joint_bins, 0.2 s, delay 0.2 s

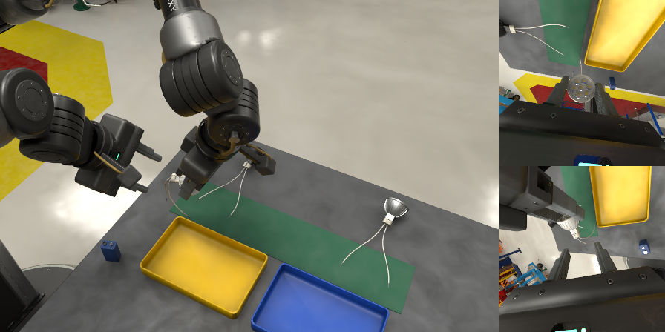R joints 112 -5 -104 102 -42 -2 -157, 447 177 181, 15 54 -83, 2 -84 -54, 46. L joints 116 15 -131 83 -73 49 -34, 513 219 149, -39 1 -92, -3 -100 0, 49. Torso joints 720. Camera 837 -205 751, -31 61 -73, 89 46 1

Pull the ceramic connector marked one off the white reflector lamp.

128 129 128 129 128 128 128 107 128 125 127 127 127 130 126 97 128
